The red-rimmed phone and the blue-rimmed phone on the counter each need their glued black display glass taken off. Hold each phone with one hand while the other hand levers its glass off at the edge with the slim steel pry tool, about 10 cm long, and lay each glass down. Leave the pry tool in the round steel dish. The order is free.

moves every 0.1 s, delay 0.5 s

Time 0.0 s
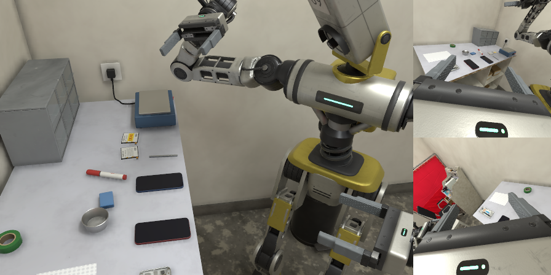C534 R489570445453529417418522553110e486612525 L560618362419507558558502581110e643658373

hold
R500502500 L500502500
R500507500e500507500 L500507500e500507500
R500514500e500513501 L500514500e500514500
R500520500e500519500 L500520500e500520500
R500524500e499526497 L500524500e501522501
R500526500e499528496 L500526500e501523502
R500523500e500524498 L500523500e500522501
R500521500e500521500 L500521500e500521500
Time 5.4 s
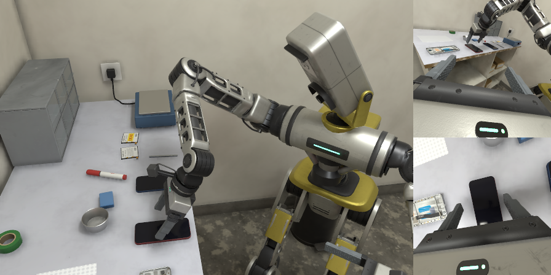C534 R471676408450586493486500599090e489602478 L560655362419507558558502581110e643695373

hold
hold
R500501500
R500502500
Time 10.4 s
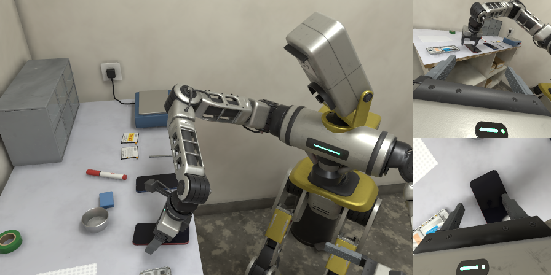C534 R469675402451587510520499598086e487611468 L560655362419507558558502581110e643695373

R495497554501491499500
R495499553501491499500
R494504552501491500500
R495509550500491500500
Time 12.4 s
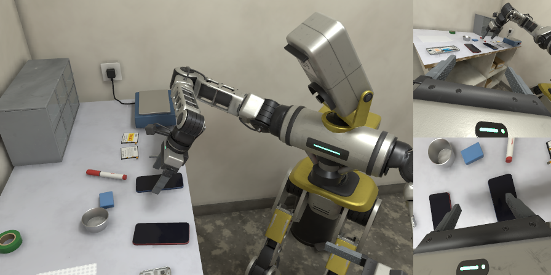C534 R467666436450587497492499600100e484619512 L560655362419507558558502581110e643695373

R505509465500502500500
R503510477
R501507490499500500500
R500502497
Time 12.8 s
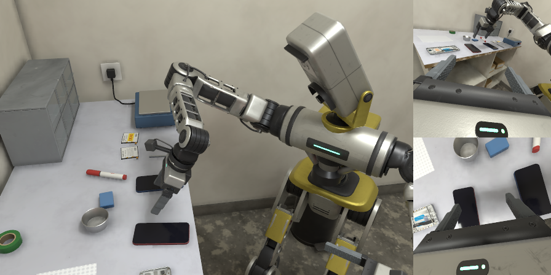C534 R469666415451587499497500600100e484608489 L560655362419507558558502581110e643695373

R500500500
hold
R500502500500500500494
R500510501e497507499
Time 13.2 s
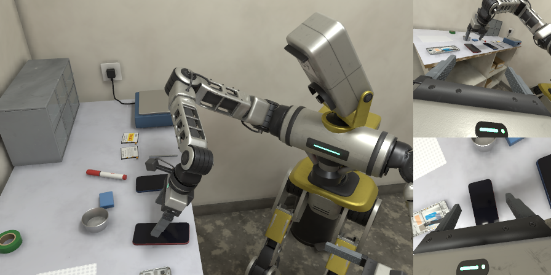C534 R470670407451587500499500600100e486607477 L560655362419507558558502581110e643695373

R500519501500500500494
R499523501
R500522501
R501518500
R501514500
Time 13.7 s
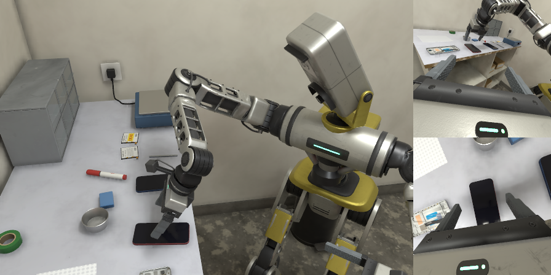C534 R471671407451587499499500600094e486608477 L560655362419507558558502581110e643695373

R500509500
R500505500
R500503500
hold
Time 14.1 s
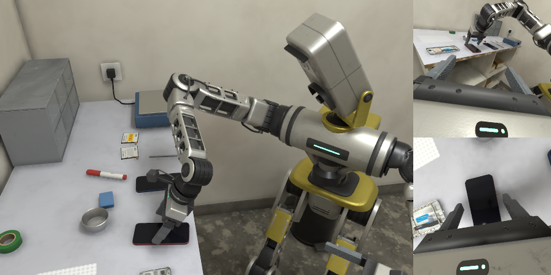C534 R471679407450587499499500600088e484612475 L560655362419507558558502581110e643695373

hold
R500500500500500500472
hold
hold
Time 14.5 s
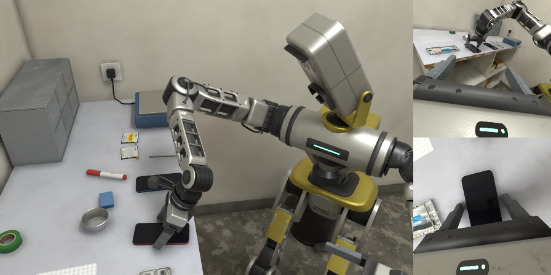C534 R471683407450587499499500600088e484613475 L560655362419507558558502581110e643695373

hold
hold
hold
R500496500
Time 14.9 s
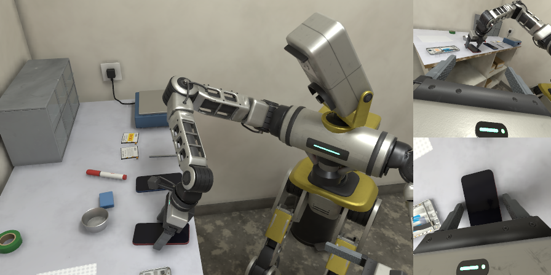C534 R471683407450587499499500600071e484613475 L560655362419507558558502581110e643695373

R500491500500501500500
R499487497500503500500
R498487493500506500500
R497491489500510500500e504500483
R497497486500513501500
R498506488500512501500
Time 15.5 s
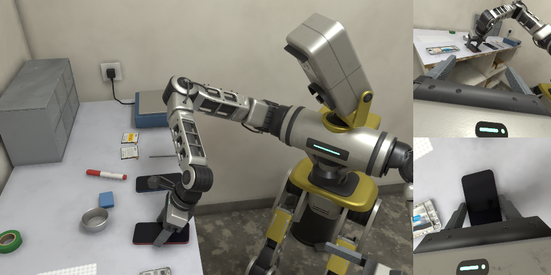C534 R471682407451587500499500600071e484612475 L560655362419507558558502581110e643695373

R499512492500508500500e500514485
R499512497500504500500
R499509499
hold
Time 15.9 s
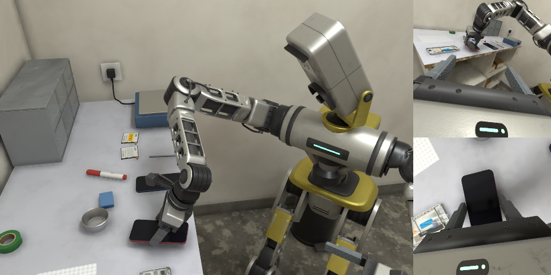C534 R469678403451587506513500599071e486611468 L560655362419507558558502581110e643695373

R501501500500500500512
R500500501
hold
hold
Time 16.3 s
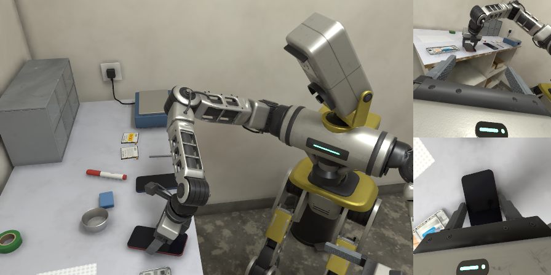C534 R469683401451587510520500598071e486615464 L560655362419507558558502581110e643695373

R500500500
hold
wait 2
R500486500
R500471502
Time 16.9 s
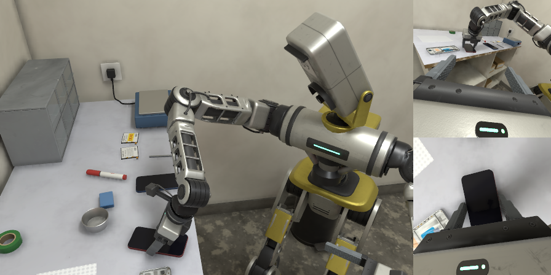C534 R469683401451587510520500598082e486615464 L560655362419507558558502581110e643695373

R499462513500498500500e498486521
R497464527500495500506
R495475541500493500500
R494487550500491500505
R494493554500491500500
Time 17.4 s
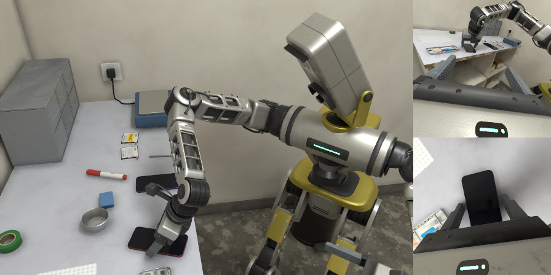C534 R469679401451587510520500598083e487613465 L560655362419507558558502581110e643695373

R494494555500491499506
R494496554501490500500
R494499554501490500500
R495504554501491500500
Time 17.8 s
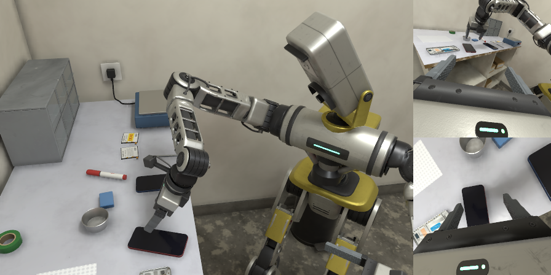C534 R468666414450587506512500599094e484609485 L560655362419507558558502581110e643695373

R495509551501492500500
R496513540500494500500
R497514527500496500500
R498509514501498500500
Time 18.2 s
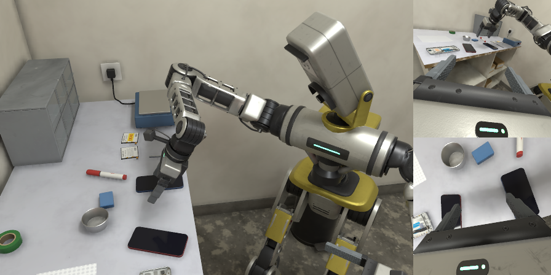C534 R465664437450587498497501600100e484619513 L560655362419507558558502581110e643695373

R499503505
hold
hold
R500511501500501500493
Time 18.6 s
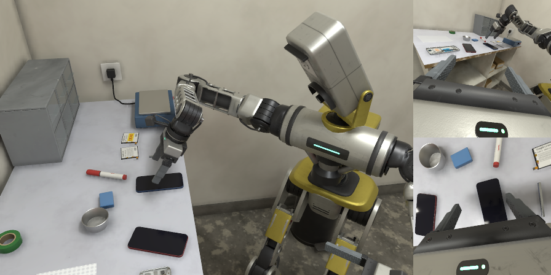C534 R464668456451587492487501599100e490640531 L560655362419507558558502581110e643695373

R500521500500500500488
R500524500500500500500
R500521500
R500517500
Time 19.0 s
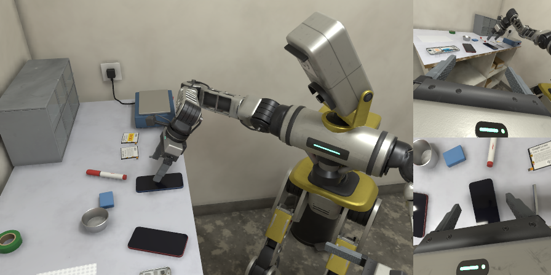C534 R464669458451587493485500599100e490642532 L560655362419507558558502581110e643695373

R501514500
R501510500
R500506500
hold
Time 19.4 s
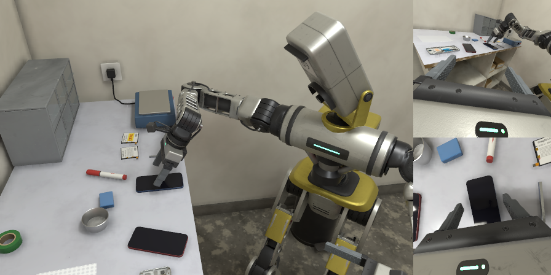C534 R464677459451587493486500599088e491645533 L560655362419507558558502581110e643695373

hold
R500500500500500500472
hold
hold
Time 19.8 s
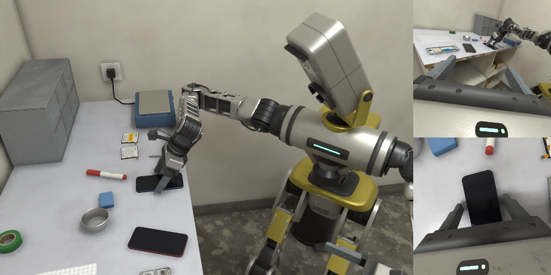C534 R464683459451587493486500599088e492646534 L560655362419507558558502581110e643695373

hold
hold
hold
R500495500
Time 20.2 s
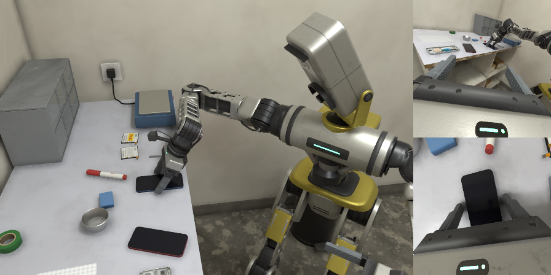C534 R464683458451587493486500599071e492646534 L560655362419507558558502581110e643695373

R500489500
R501482496500501500500
R503478489500503500500
R507484475500508500500
R510493463500512500500e480444453
R512499454500513500500
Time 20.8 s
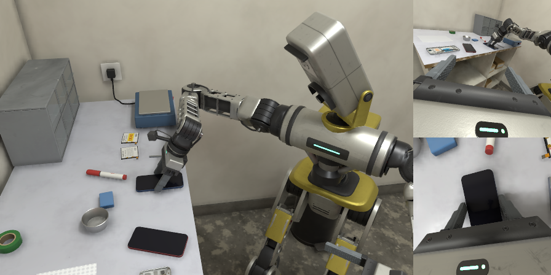C534 R464681459451587493486500599071e492645534 L560655362419507558558502581110e643695373

R514500451500514500500
R514500453500514500500
R513502458500512500500e504470439
R509511471499508500500e505483457
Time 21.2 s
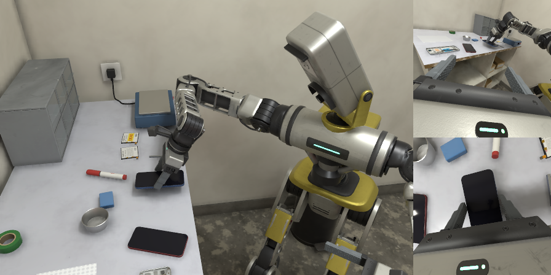C534 R466675449450587499497500600071e485628521 L560655362419507558558502581110e643695373

R504519485499504500500
R501518495
R500512499
hold
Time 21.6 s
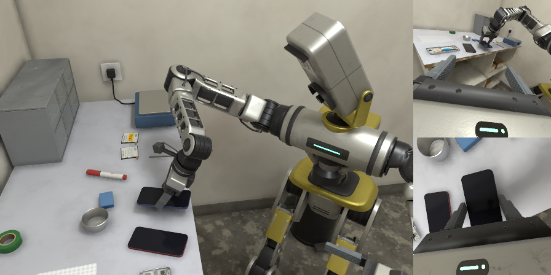C534 R472676429451587509517499599071e483611493 L560655362419507558558502581110e643695373

R500502500500500500512
hold
hold
hold
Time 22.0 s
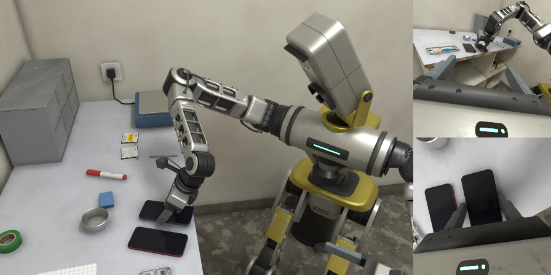C534 R473683425452587510520500598071e483611486 L560655362419507558558502581110e643695373

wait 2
R500486500
R499472502500500500497
R498464512500499498497
R497465526500497496493e501500539
R495476540500496494500e499514553
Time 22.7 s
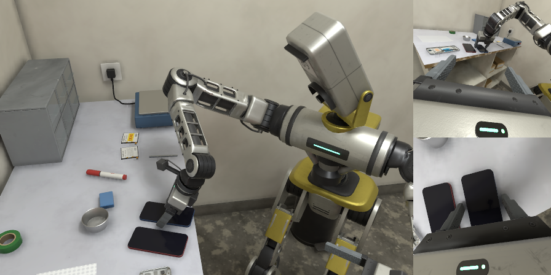C534 R473683425452587510520500598083e483611485 L560655362419507558558502581110e643695373

R494489548500495493493e500527560
R494496552500494492500e503539561
R495497552500494492490
R494498553500494492500
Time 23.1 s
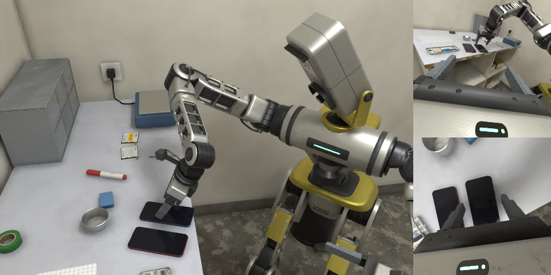C534 R472670430454588509518500598073e485608495 L560655362419507558558502581110e643695373

R494499550500494493494
R496500539500496494500
R497501526501497496500
R498501519501498497500e507516508
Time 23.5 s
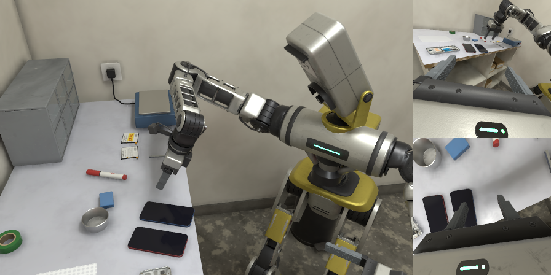C534 R470666449462592505511499599056e486624521 L560655362419507558558502581110e643695373

R498501518501498497500e509509513
R498501519e511503515
R497503524501498497500e514507517
R496507536500496495500e523512524
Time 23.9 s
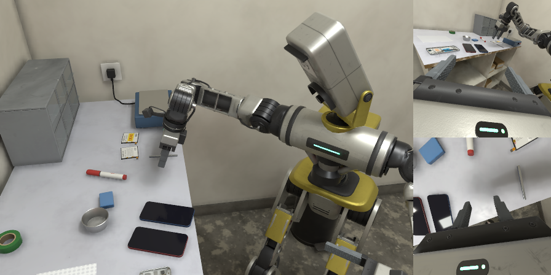C534 R468666468472596501502500600050e491644533 L560655362419507558558502581110e643695373

R495510542500496494500e528515527
R496512536500497495500
R497511523500498497500
R499506510
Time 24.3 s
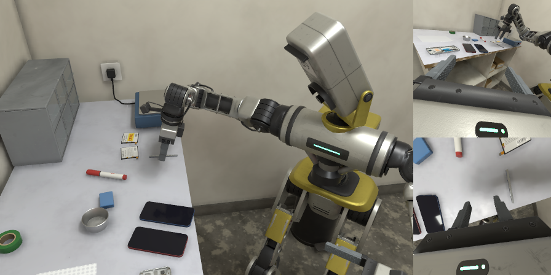C534 R468666475475597501500499600050e496648538 L560655362419507558558502581110e643695373

hold
R500500500
hold
R499504501500500500489
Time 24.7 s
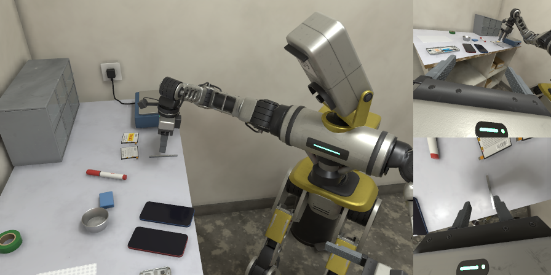C534 R466671491483598499494500600050e506654547 L560655362419507558558502581110e643695373

R498512502
R498520504500500500480
R498523504
R498520503
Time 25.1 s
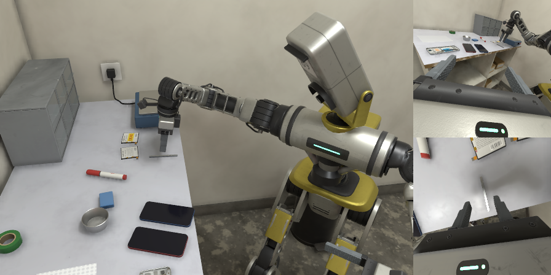C534 R466672492483599499494500600050e506654547 L560655362419507558558502581110e643695373

R499515502
R500510501
R500507500e502508499
R500504500e500509497
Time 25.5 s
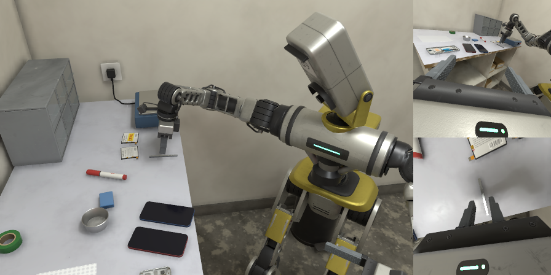C534 R465679494483599499494500600030e510656549 L560655362419507558558502581110e643695373

hold
hold
R500501500500499500496
hold
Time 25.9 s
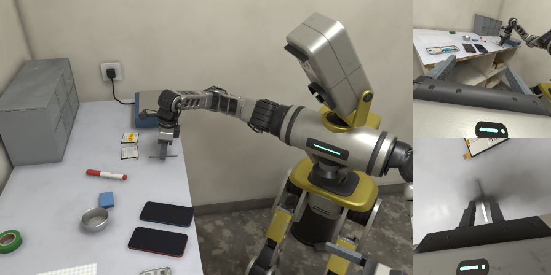C534 R465684494483599499494500600030e511658550 L560655362419507558558502581110e643695373

hold
R500501500500500500474
hold
hold
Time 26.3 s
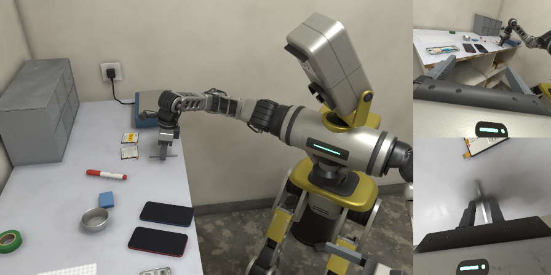C534 R465684494483598499494500600026e511660549 L560655362419507558558502581110e643695373

hold
hold
hold
R500492500 L488501508499498498500
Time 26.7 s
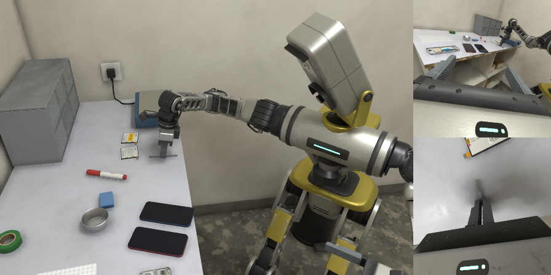C534 R465684494483598499493500600005e511660549 L560655362419507558558502581110e643695373

R500482500 L475503517498497496497
R499471500 L465504526498495494500
R499465498500498499500e486480495 L459504530498494493500
R498465489501488499500e484471495 L456504532497494492500
R497472479503476498500e479472488 L455505532497494492496
R495483473503469498500e478483483 L455505531497493492500e469497502
R495493472503468498500e480491482 L455505532497493493500
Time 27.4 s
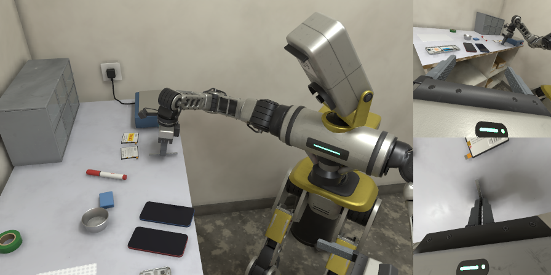C534 R465677494483598499493500600005e509658548 L551656368417513554555500584107e640695373

R495499472502467498500e483493483 L455505532497493493500
R495501472502467498500e484490482 L456505531497493492495
R495502472502467498500 L456506531497493492500
R495502472502467499500 L456506532497494492500
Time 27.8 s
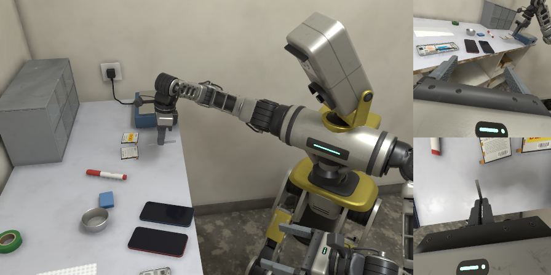C534 R464666488485599497470498595005e500648543 L534658381415523547548498588103e629694373

R496503472503467498500 L456507532497494492500
R495504472503467498500 L456508531497493492500
R495506471502467498500 L456509531497493492500
R495508472502467498500e490479480 L456511532497494492497e463475516
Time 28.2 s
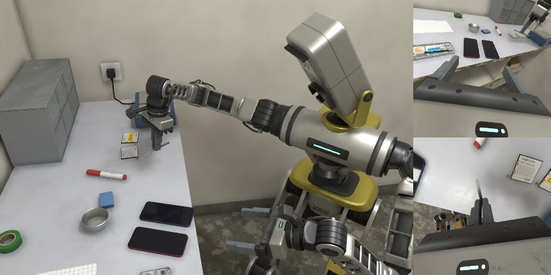C534 R462665476491599495429497570005e493643536 L515660394414534537539498592098e613690376

R495510472502467498500 L457513532497494493497e467466509
R495511473502468499500 L459515529497494494500e470462507
R496514477502474499500e494483480 L467515523498495495500e476468508
R497513483501482499500 L477513516499496496500e482477509
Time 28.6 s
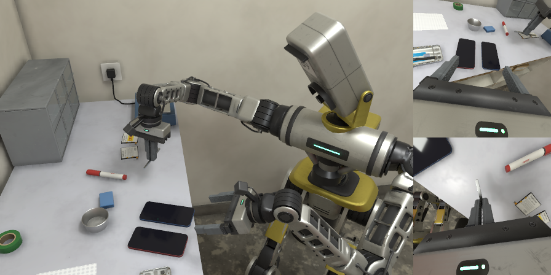C534 R459667464496600496404497527005e488636527 L497663408416546528530498595098e595683383

R499507491500491500500 L489507508
R500503498500497500500
hold
L500500499
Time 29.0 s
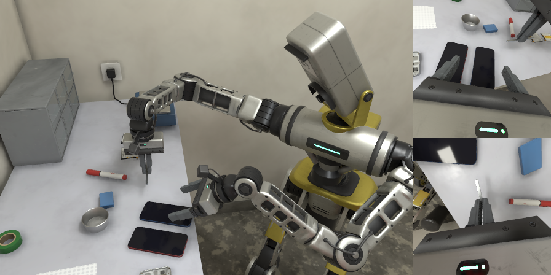C534 R457671452500600499402500480005e484627518 L479669421419555519523500597095e583669387

hold
hold
L493509500499500499494e498495501
L488518500499500499491e496492501
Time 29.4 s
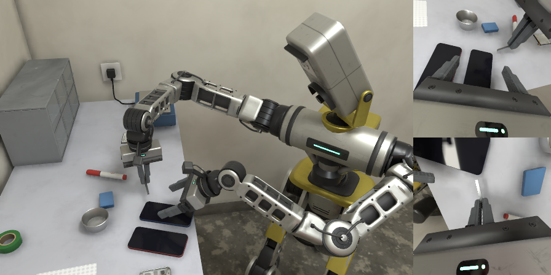C534 R457674449500600500405500469005e483626516 L475671425419557517520500598095e581666388

L488521501e497492500
L492518500500499500500e498495500
L496514500e500498500
R500501499 L499511500
R501506495 L500508500
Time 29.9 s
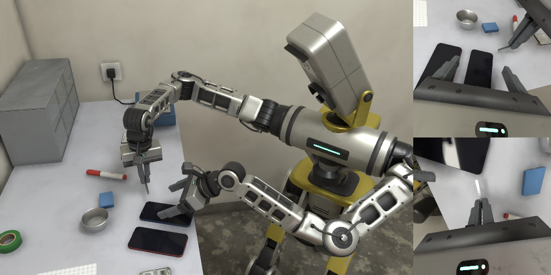C534 R457674449500600500405500469005e483626516 L472675425420558516520500598086e580664389

R502511492500499500500 L500506499
R502510493
R501507496 L500501500500500500464
R500504497
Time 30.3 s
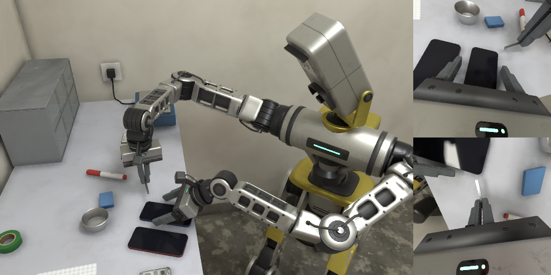C534 R457674449500600500405500469005e483626516 L470681425420558515519500598086e579663389

R500504498
R500503498
R500503499
R500504499
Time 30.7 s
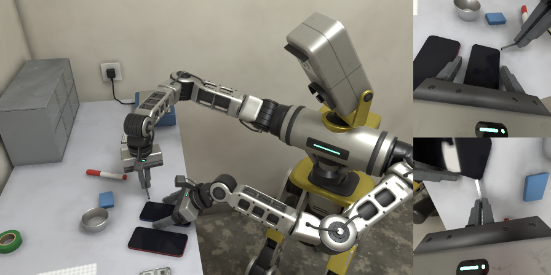C534 R457678446500600500405500468005e483625514 L470683425420558516519500598074e579664389

R500504499
hold
hold
R500501502
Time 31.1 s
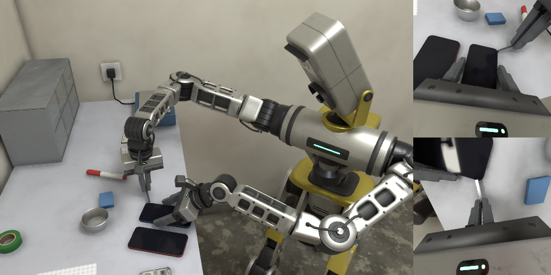C534 R457679445500600500405500468005e483625513 L470683425420558516519500598071e579664389

R501501505500500500500
R501501508499500500500
R501501507
R500500501
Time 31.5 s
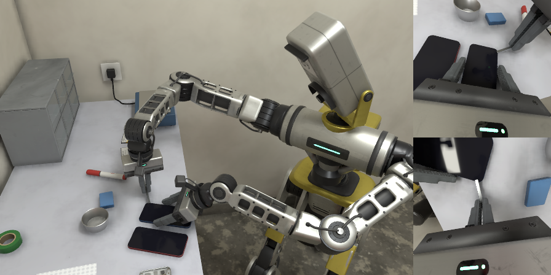C534 R457680445500600500405500468005e482625513 L470683425420558516519500598071e579664389

R499500496499500499500
R498500493
R498501493
R499500495499500500500
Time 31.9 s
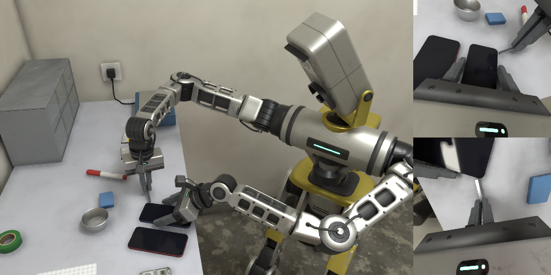C534 R458680448500600498405500468005e483627516 L470683425420558516519500598071e580664389

hold
hold
R499500495
R498501492498500500500
